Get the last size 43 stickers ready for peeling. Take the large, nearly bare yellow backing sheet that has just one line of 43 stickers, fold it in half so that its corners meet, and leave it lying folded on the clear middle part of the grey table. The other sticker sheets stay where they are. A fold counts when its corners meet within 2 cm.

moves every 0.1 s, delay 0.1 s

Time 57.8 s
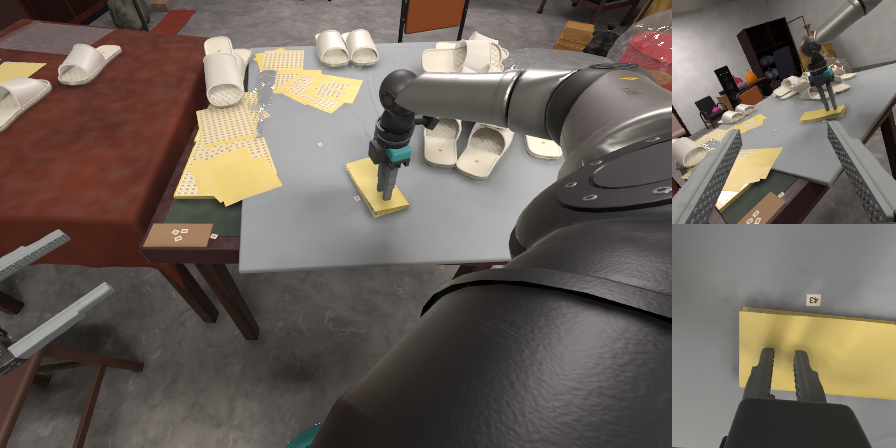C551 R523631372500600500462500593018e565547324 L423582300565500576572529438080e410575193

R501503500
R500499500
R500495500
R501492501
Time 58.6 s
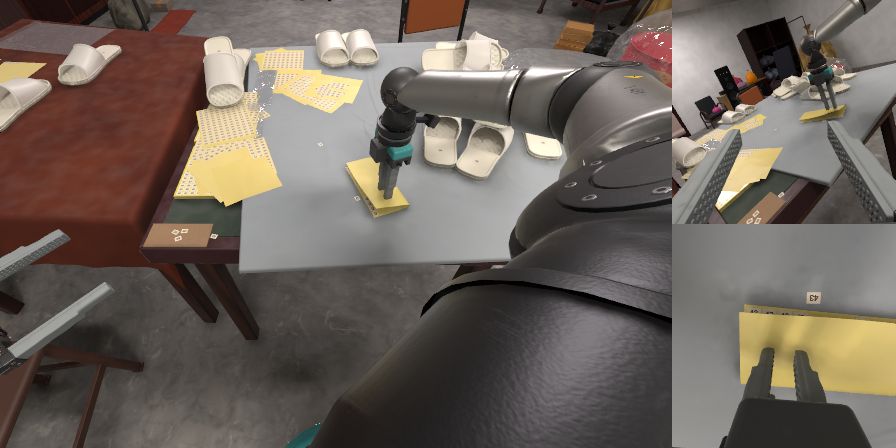C551 R524628372500600500462500593018e566546324 L423582300565500576572529438080e410575193

R503486501
R502490501
hold
hold
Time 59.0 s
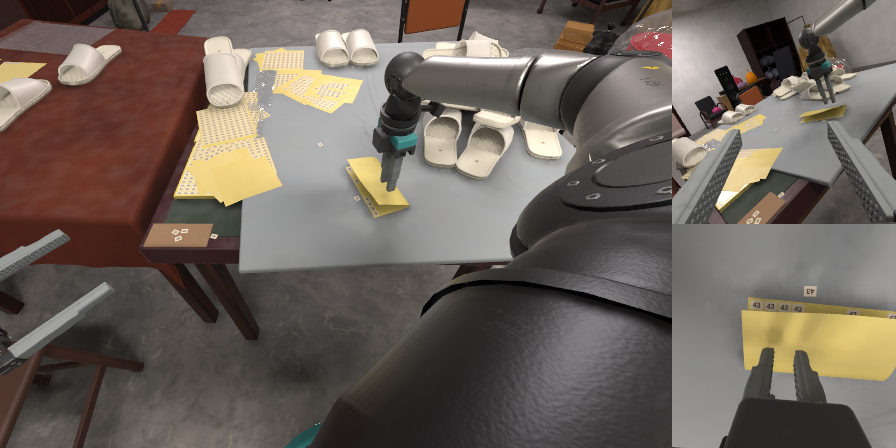C551 R525623372500600500462500593018e568544323 L423582300565500576572529438080e410575193

hold
hold
hold
hold
hold
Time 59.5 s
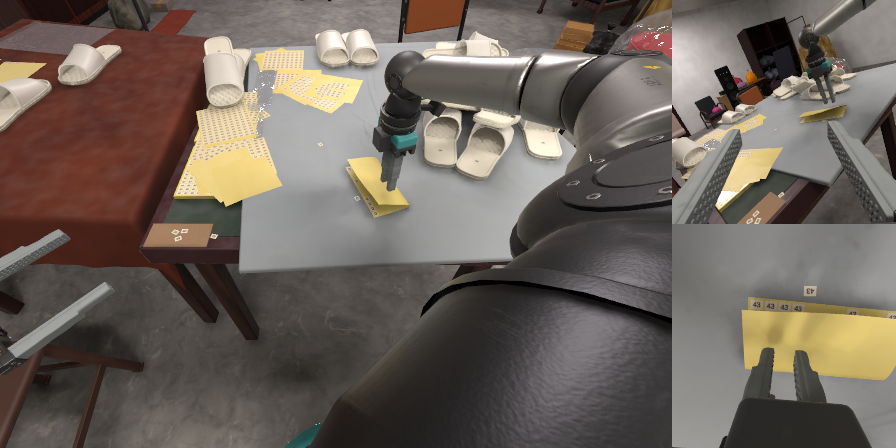C551 R525623372500600500462500593018e567544323 L423582300565500576572529438080e410575193

hold
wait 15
R507502506500501500514
R513504511500502500524
R514509513
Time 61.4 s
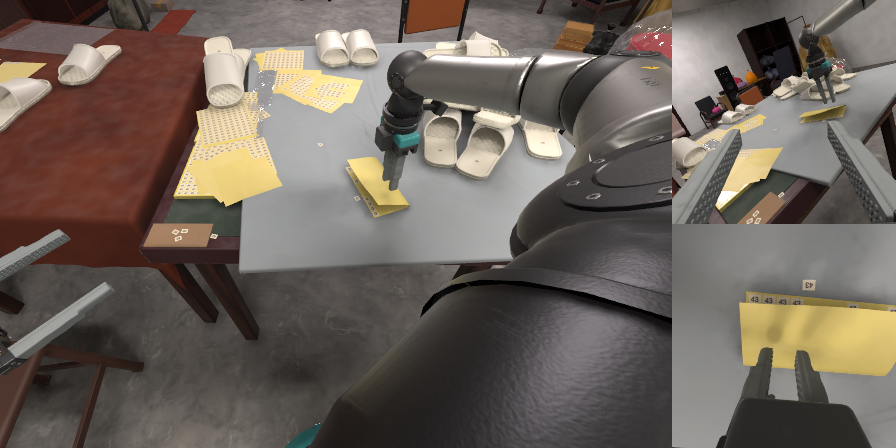C551 R527624374500600500463500593025e567544323 L423582300565500576572529438080e410575193

R512512513
R508515510
R504515505
R501513502
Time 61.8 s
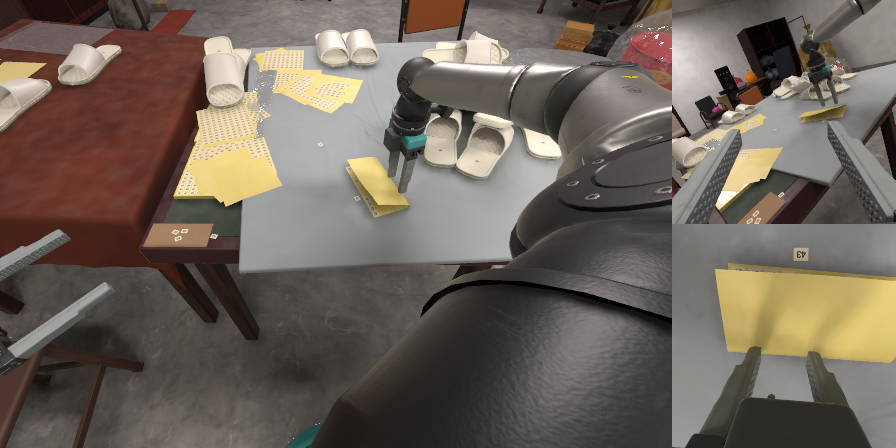C551 R531629379500600500464500593042e565547324 L423582300565500576572529438080e410575192

R500509501
R499506499
R499504499
hold
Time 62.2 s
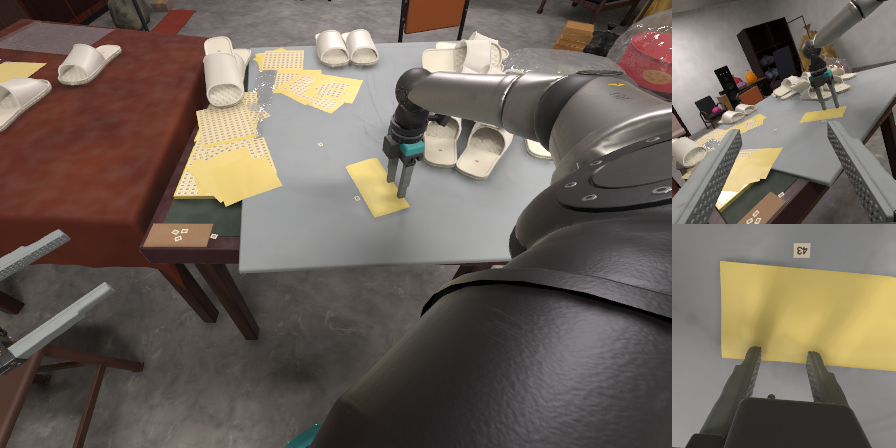C551 R531633379500600500464500593042e563549324 L423582300565500576572529438080e410575193

hold
R501497501
R501494500
R502491495
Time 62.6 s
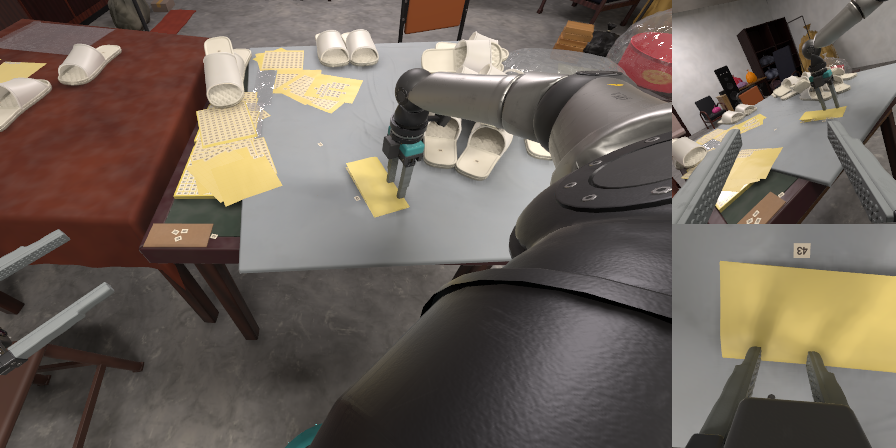C551 R531632379500600500464500593042e563549324 L423582300565500576572529438080e410575193

R504491491
R505497489
R504504489
R502508493
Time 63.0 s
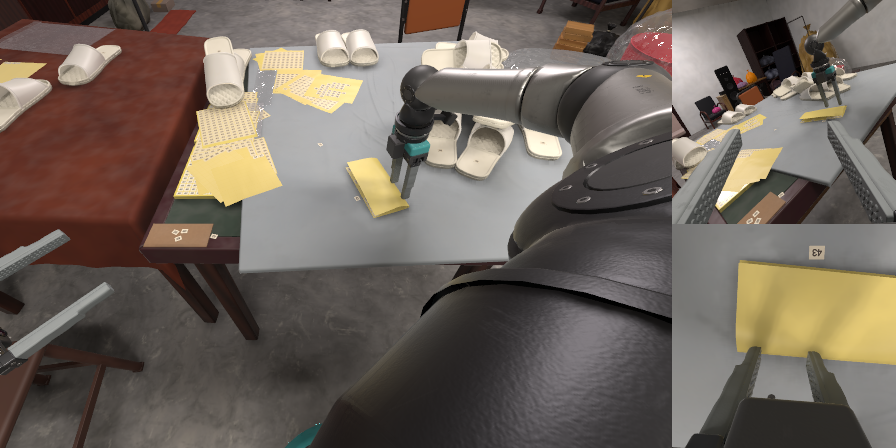C551 R533630375500600500464500593042e567546323 L423582300565500576572529438080e410575193

R500507498
R500505500
R500503500
R499502499
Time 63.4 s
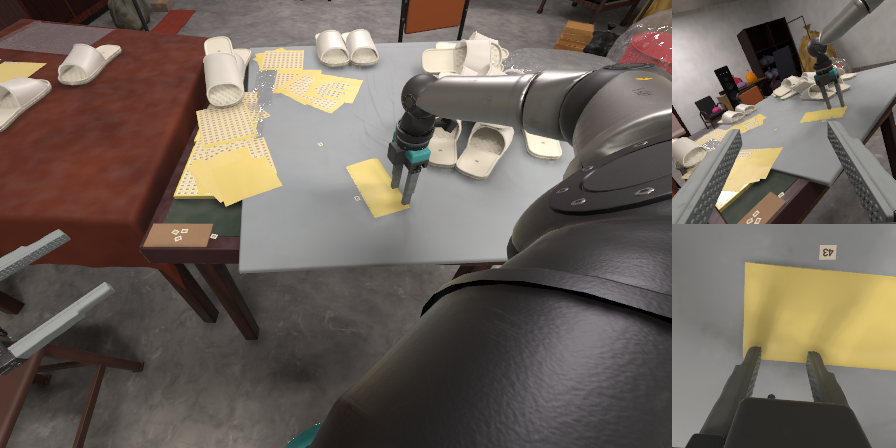C551 R533633374500600500464500593042e568546322 L423582300565500576572529438080e410575193

hold
R500497500
R501492501
R500485502
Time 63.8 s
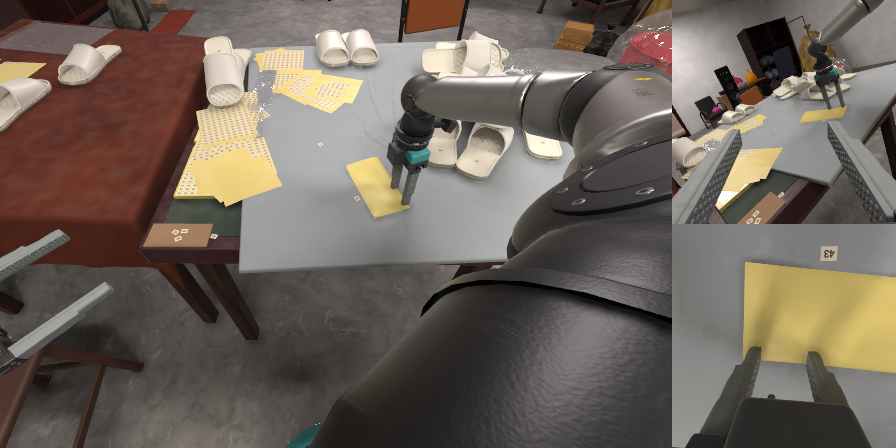C551 R533632374500600500464500593042e568546322 L423582300565500576572529438080e410575192

R499482502
R500488502
hold
R500500500
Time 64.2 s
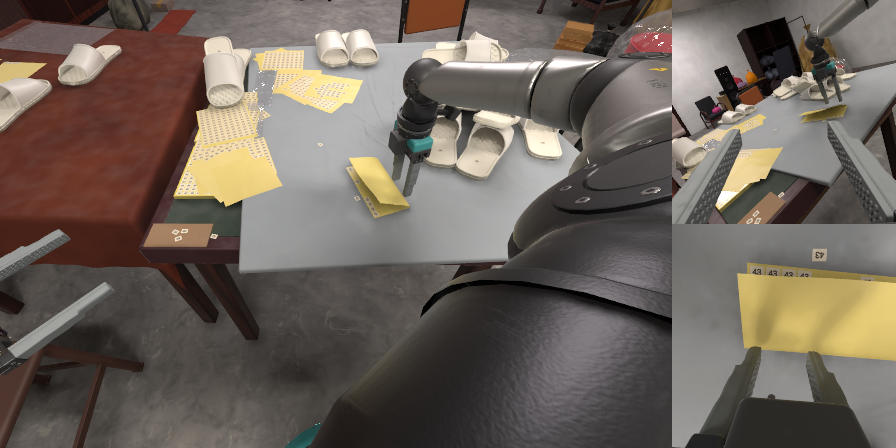C551 R533627375500600500464500593042e569544322 L423582300565500576572529438080e410575193

hold
hold
R500500500500522500491
R500500500500543500500
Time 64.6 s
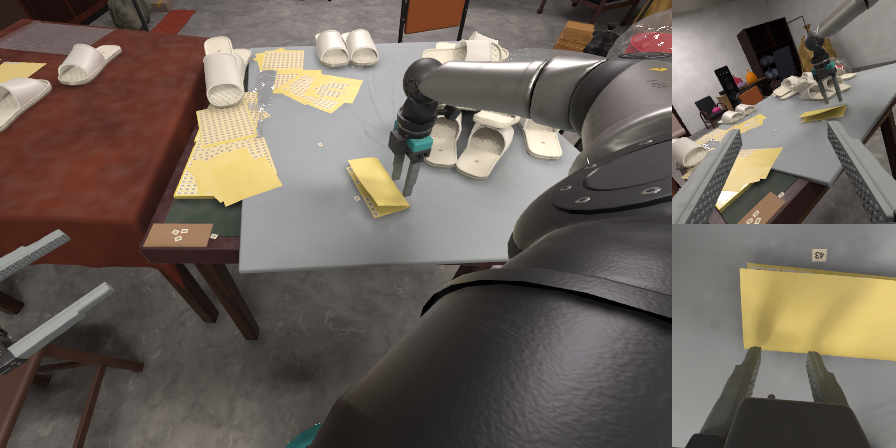C551 R533627375500600500468500595042e569544322 L423582300565500576572529438080e410575193

R500500500500550500500e500497501
R500500500500552500500
R500499500500552500500
R500500500500552500500
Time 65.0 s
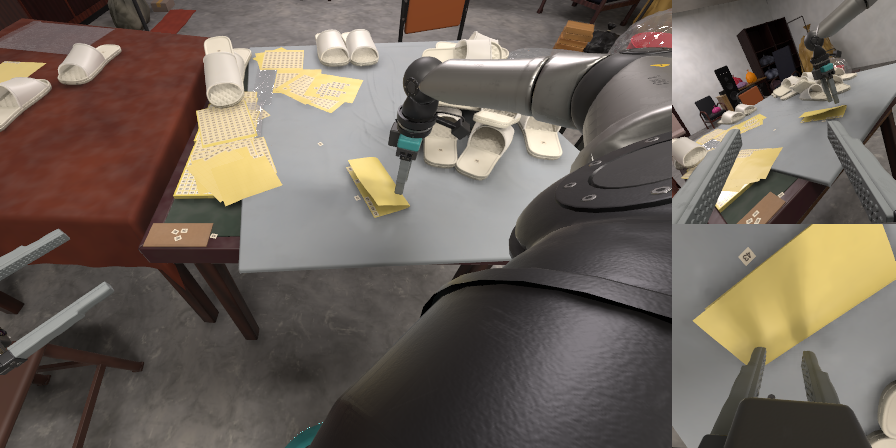C551 R533626375500600500543500590033e569543322 L423582300565500576572529438080e410575192

R500500500500552500500
R500500500500548500500
R497499497500530500500
R493499494
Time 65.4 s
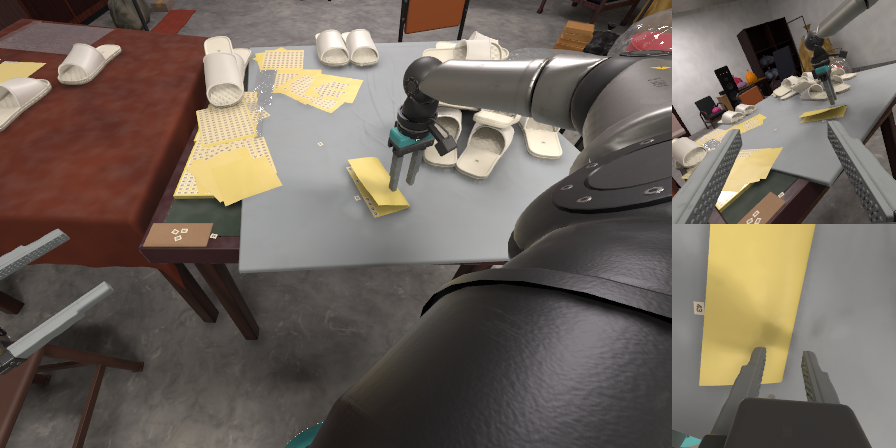C551 R533626374500600500592500539033e569543322 L423582300565500576572529438080e410575192

R493502494
R494506494
R495509496
R496510498
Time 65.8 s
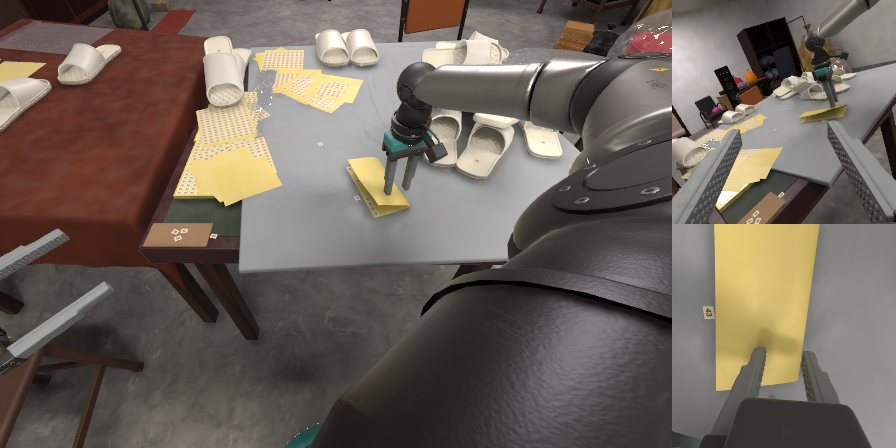C551 R530628372500600500593500536033e569544322 L423582300565500576572529438080e410575192

R498510500
R499508500
hold
hold
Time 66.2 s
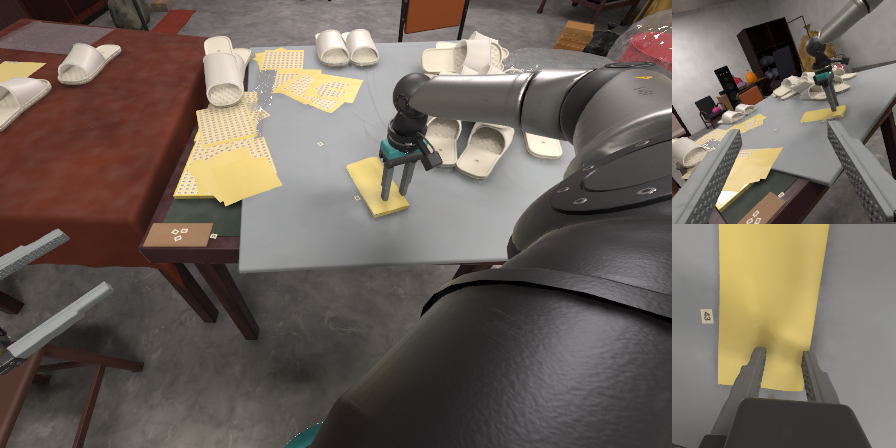C551 R529632371500600500593500536033e568546322 L423582300565500576572529438080e410575192

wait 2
R500501500
R499502500
R499503500500501500500
R500503500
